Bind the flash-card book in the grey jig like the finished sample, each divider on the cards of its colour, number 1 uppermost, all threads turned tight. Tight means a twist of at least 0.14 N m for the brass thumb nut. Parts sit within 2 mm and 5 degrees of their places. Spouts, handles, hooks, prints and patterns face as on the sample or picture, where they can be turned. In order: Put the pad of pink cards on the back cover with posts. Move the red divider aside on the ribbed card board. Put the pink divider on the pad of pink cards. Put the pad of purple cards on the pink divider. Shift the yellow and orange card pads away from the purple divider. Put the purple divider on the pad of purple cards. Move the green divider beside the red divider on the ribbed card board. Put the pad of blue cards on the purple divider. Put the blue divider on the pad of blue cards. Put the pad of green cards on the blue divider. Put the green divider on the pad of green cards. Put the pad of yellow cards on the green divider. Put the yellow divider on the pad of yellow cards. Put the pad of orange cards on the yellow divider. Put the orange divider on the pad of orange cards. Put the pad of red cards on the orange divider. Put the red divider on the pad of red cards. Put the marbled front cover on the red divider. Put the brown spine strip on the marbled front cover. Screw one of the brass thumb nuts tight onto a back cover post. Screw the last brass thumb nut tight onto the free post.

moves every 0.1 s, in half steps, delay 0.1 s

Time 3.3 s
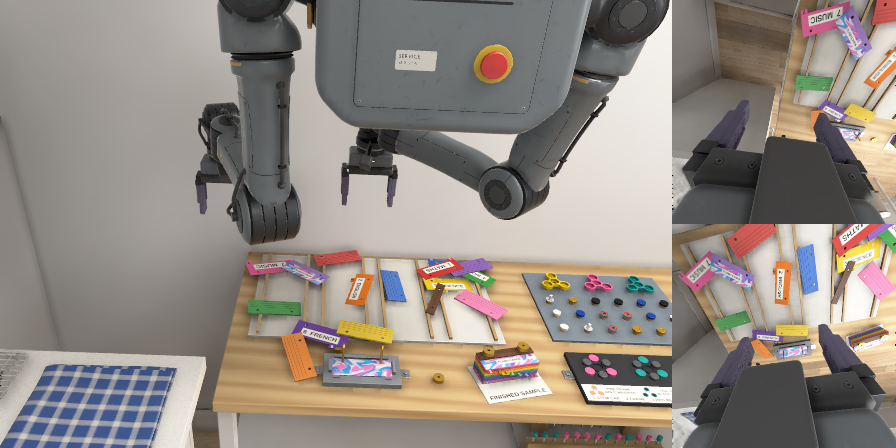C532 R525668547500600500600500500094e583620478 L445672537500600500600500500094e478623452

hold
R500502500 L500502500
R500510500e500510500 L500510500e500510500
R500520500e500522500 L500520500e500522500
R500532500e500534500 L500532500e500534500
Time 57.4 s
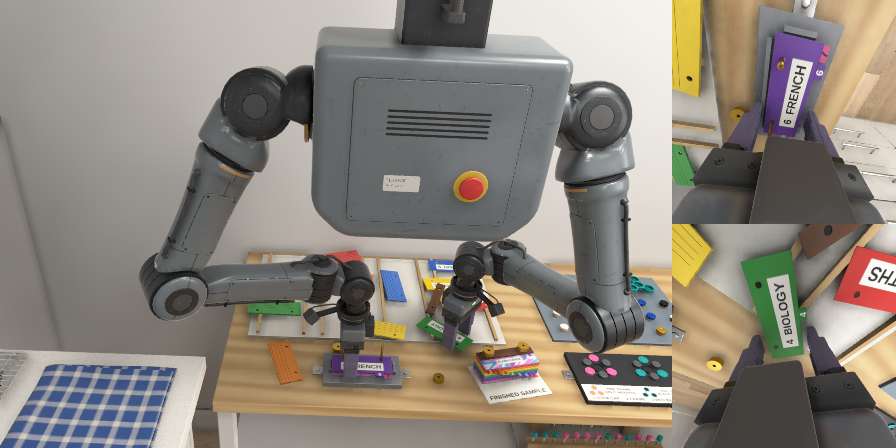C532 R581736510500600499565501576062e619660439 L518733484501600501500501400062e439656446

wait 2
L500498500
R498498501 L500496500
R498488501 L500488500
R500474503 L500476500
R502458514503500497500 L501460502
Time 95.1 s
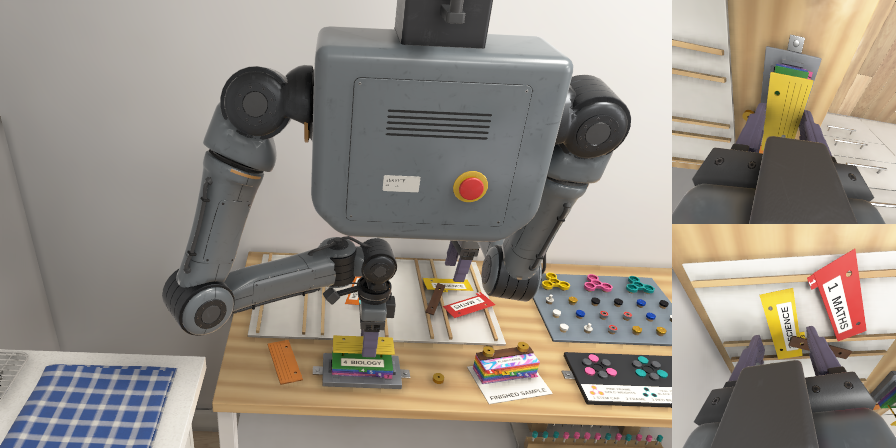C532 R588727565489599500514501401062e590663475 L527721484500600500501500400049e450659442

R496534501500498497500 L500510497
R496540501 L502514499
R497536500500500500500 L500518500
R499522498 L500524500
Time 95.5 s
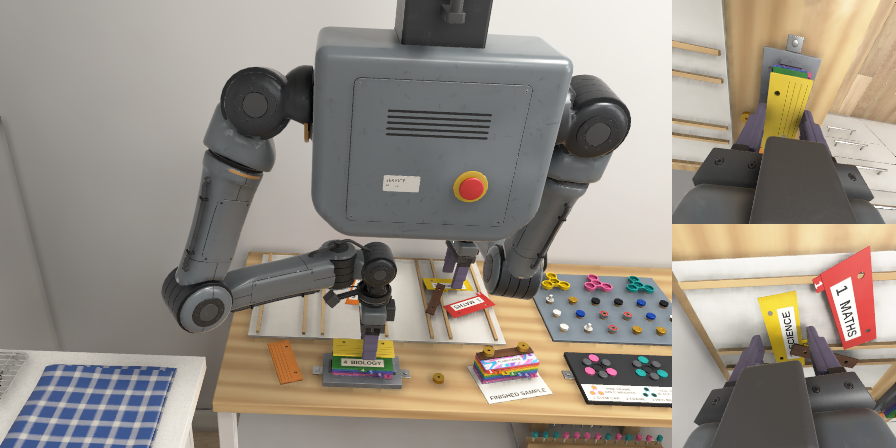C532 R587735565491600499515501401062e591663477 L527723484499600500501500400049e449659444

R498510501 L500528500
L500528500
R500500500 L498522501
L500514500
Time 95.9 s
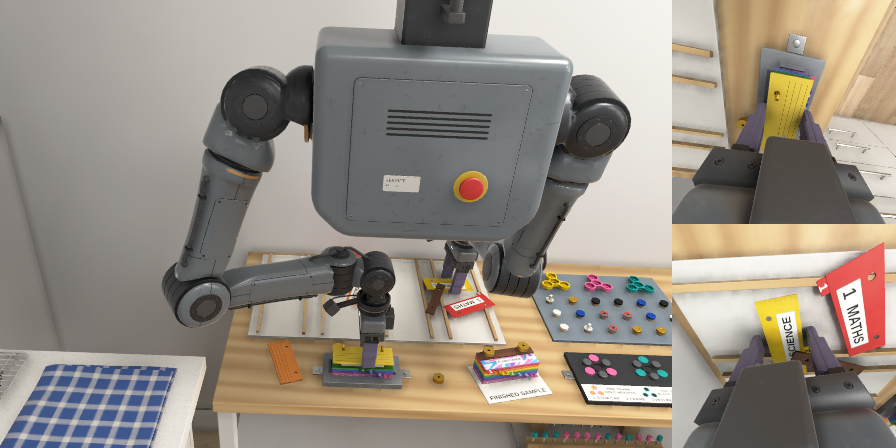C532 R587737565490600499515501401062e591663477 L527729484499600500501500400049e448660448

hold
hold
R500500500500500500484
hold
hold
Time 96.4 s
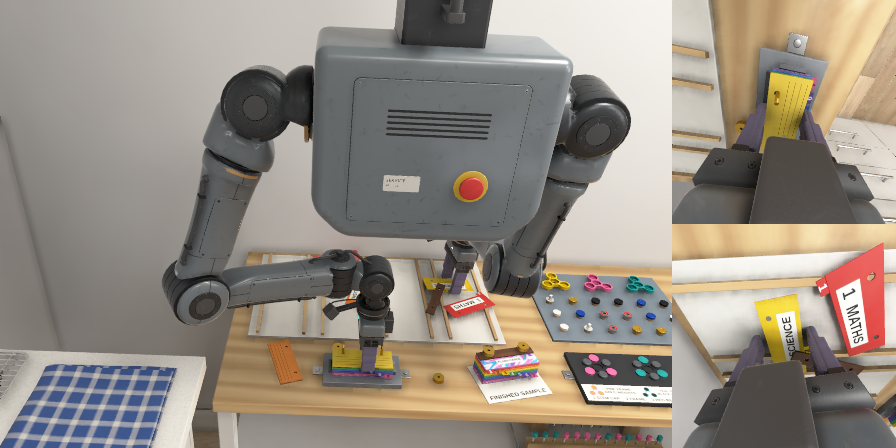C532 R587737565490600500515501401062e591663477 L527730484500600500501500400049e447660448

hold
hold
R500500500500500500495
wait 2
R500498500 L500500500500502500513
R500496500500500500504
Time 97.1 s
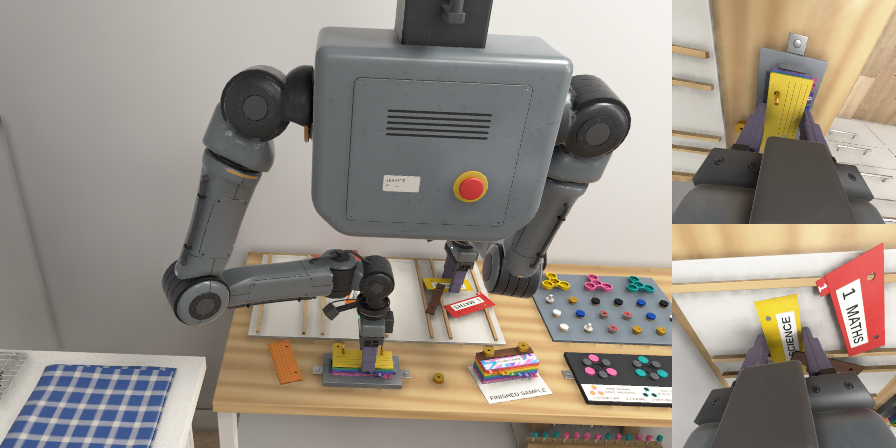C532 R587737565490600500515501401049e591663477 L527730484500600500501500400049e447660448

R500494500
R500494503
R498498507
R498500513 L500496500
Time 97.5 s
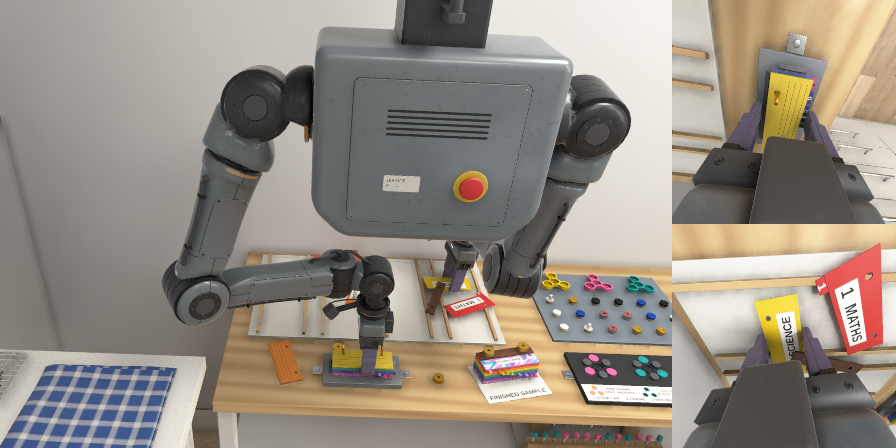C532 R587736565490600500515501401049e591663477 L527730484500600500500500400062e447660448

R497498524 L500486500
R497498532 L500476500
R495500537 L493468504
R495500534 L484462509500500500495
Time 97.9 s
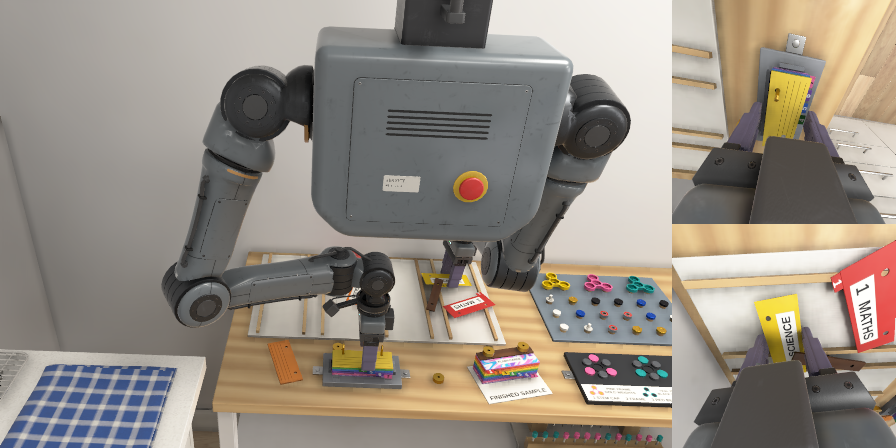C532 R586736571490600499515501401049e591661484 L527727484500600500500500400062e448659444

R496498525 L460470522
R496498517 L440482534
R497492508 L422492545
R498484501 L412498551
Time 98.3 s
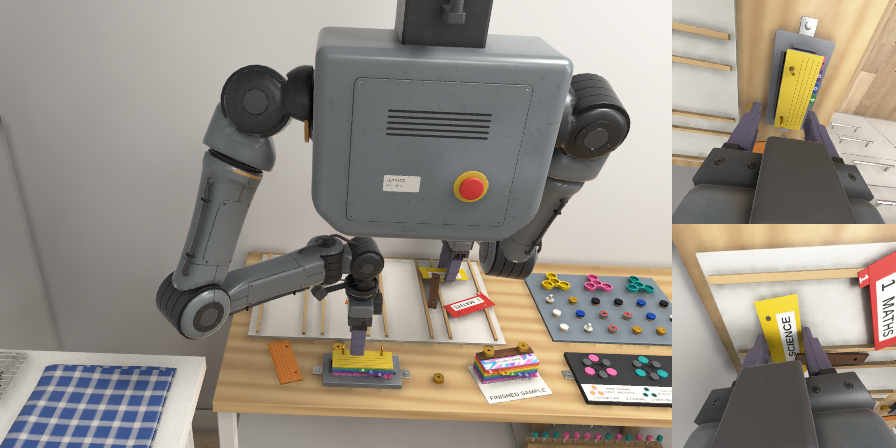C532 R585735576490600499515501401049e591660488 L517721490500600500500500400058e450657431

R499468496 L407500555500500500495
R496454493 L406500556
R488448481 L407498555503498500495
R478452466499502498500 L413498553
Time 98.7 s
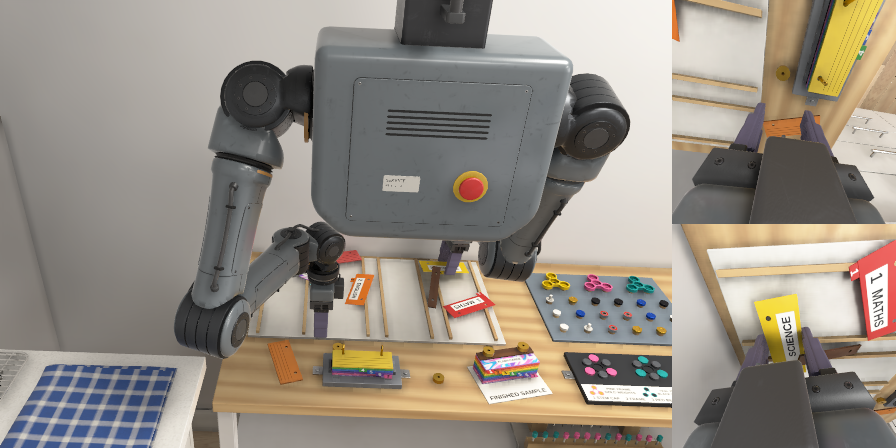C532 R584727575490600500514501401049e590661484 L496721502501600499500499400047e467655421

R464466447 L428500542501500502500
R455482428500504497500 L448500532
R446494412500504497500 L472498519
R438500400497504497500 L488498508
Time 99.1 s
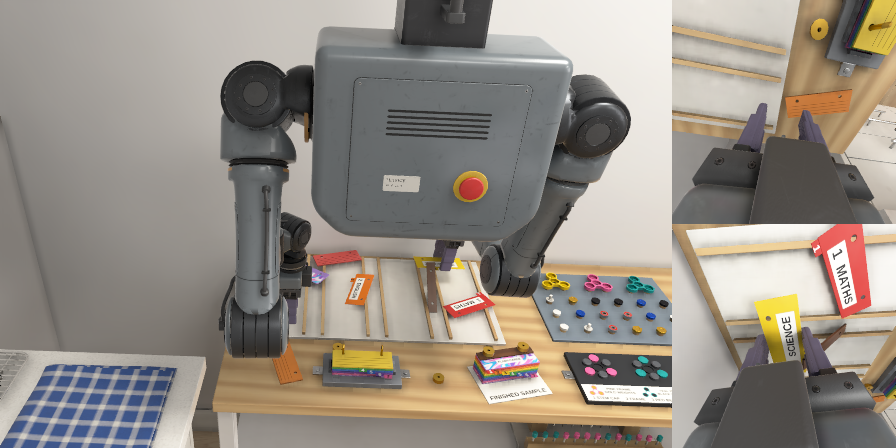C532 R577721565492600500513501401049e590664474 L483721509501600500500500400047e478657423

R434502395497504497500 L497500503
R432502395500506497500
R433502394500506497500
R432500392499504498500
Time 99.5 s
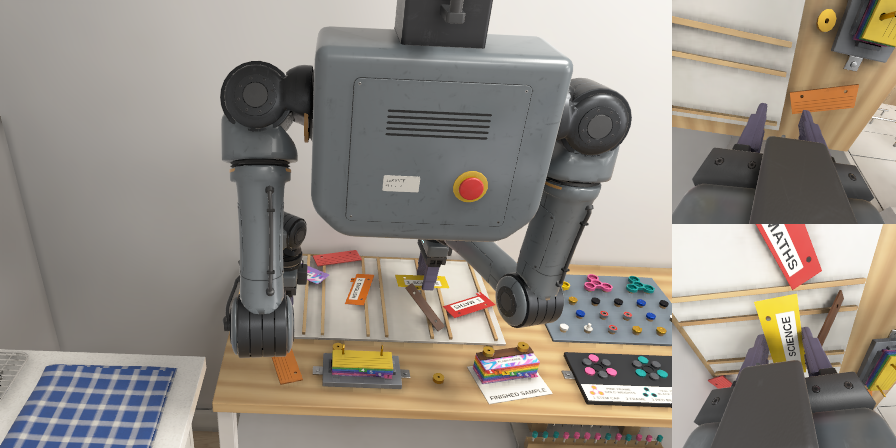C532 R563721542495600500509501400049e596665456 L481721510500600500500500400047e478657424

R432500392499504498500e545494460
R430500394499504496500e548494479
R432500395499504496500e547494499
R433500397499506498500e539496514
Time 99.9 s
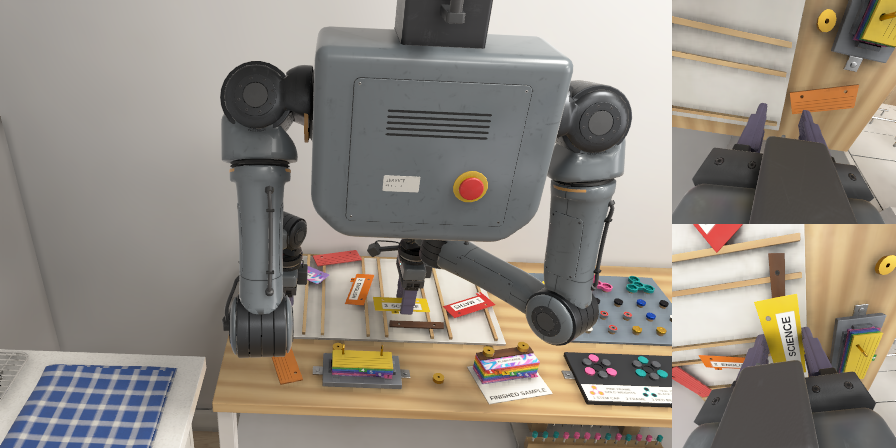C532 R546721515498600500505500400049e610664449 L481721510500600500500500400047e478657424

R434502401499506498500 L500500500
R439502407500504497505
R450500422
R461500438499502498500
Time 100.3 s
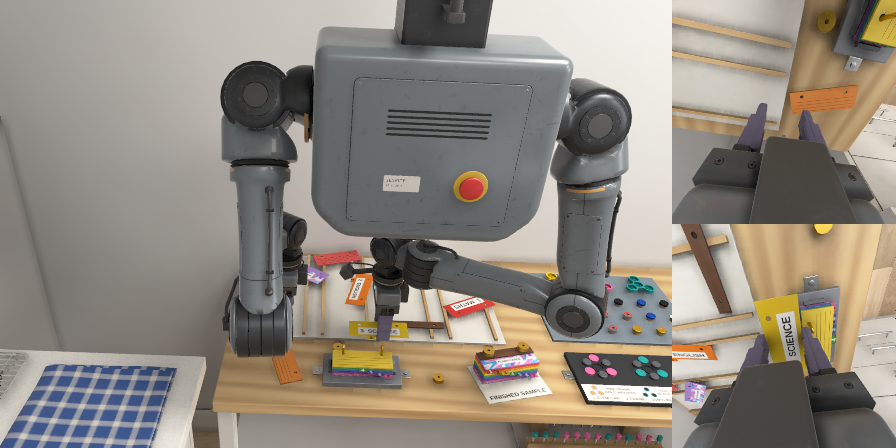C532 R533721496499600500502500400049e614663454 L481721510500600500500500400047e478657424

R472500456
R482500473
R491500489
R497500497
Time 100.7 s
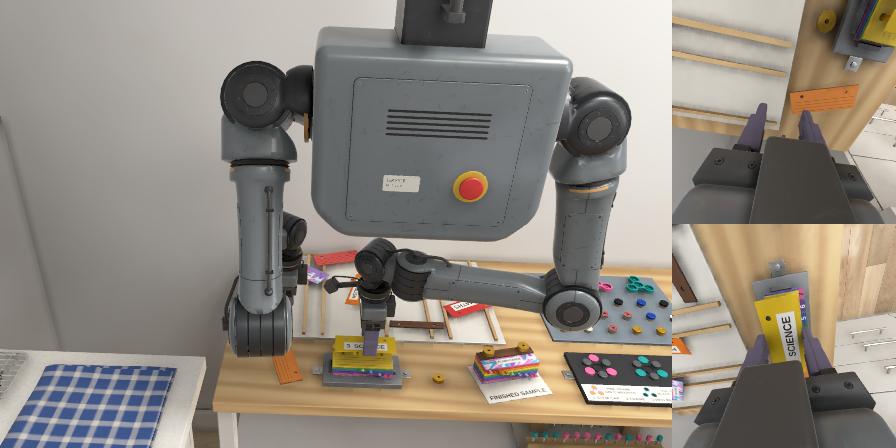C532 R527721485500600500501500400049e612664458 L481721510500600500500500400047e478657424

R499500498
hold
R498500501
hold
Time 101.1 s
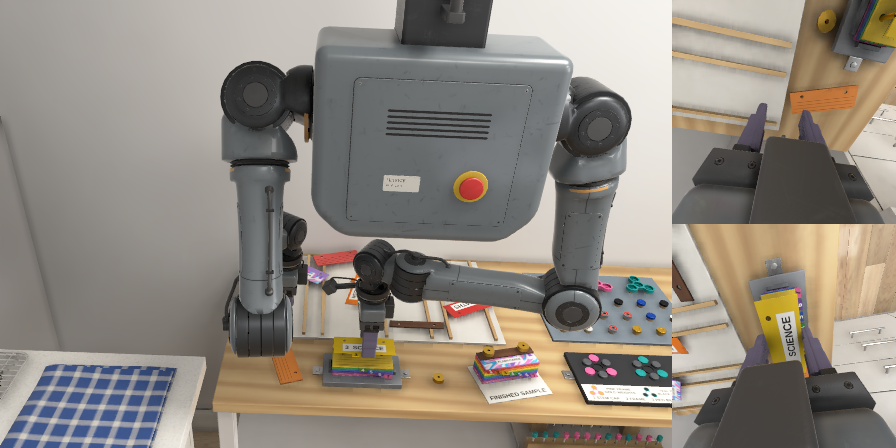C532 R526721484500600500501500400049e612664458 L481721510500600500500500400047e478657424

hold
hold
R500500500500502500500
hold
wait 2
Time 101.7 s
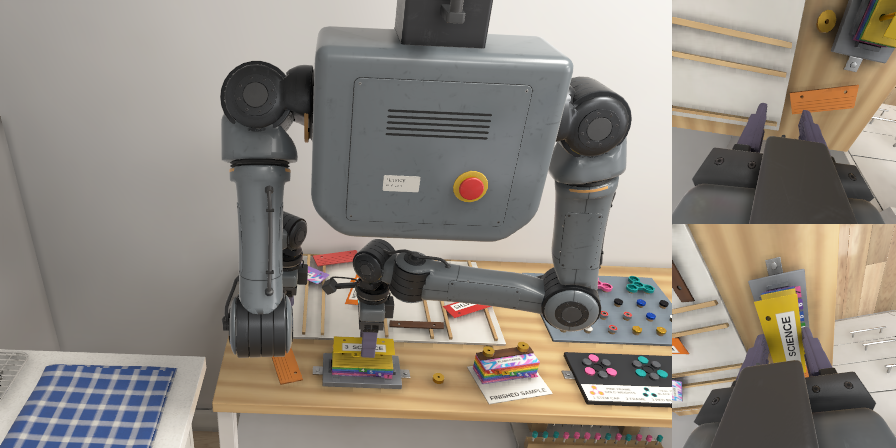C532 R526721484500600500500500400049e612664458 L481721510500600500500500400047e478657424

R500502497
R499506496
R499510496
R499512498
R500516500
